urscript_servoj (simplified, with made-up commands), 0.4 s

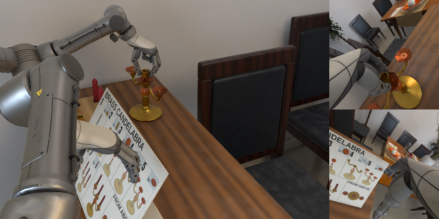R joints 68 57 -47 129 -122 98 -104, 511 -136 289, 1 0 -100, 100 0 1, 104, tips 9 -10 133, 25 112 135, 7 113 135, -11 113 131. L joints 39 44 -1 74 50 -80 -14, 740 514 181, 0 1 -100, -96 27 1, 25, tips 15 -29 134, 25 -70 135, 7 -70 135, -11 -45 61. Torso joints 768. Base. Camera 481 -720 806, 22 82 -53, 97 -25 2
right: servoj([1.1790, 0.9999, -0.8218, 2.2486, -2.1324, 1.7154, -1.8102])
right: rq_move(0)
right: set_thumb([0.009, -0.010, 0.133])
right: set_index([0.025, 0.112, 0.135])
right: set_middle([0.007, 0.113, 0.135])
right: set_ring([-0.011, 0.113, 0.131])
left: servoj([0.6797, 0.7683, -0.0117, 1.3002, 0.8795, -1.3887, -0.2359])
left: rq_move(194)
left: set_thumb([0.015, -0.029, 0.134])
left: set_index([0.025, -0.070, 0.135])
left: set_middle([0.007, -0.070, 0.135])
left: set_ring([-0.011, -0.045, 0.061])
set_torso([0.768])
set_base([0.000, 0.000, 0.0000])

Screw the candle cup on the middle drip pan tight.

right: servoj([1.1800, 0.9993, -0.8219, 2.2484, -2.1316, 1.7166, -1.8102])
left: servoj([0.8483, 0.8189, -0.0606, 0.9723, 1.2239, -1.5026, -0.8756])
left: rq_move(230)
left: set_thumb([0.015, -0.035, 0.133])
left: set_index([0.025, -0.068, 0.135])
left: set_middle([0.007, -0.068, 0.134])
left: set_ring([-0.011, -0.047, 0.060])
set_base([0.000, 0.000, 0.0004])
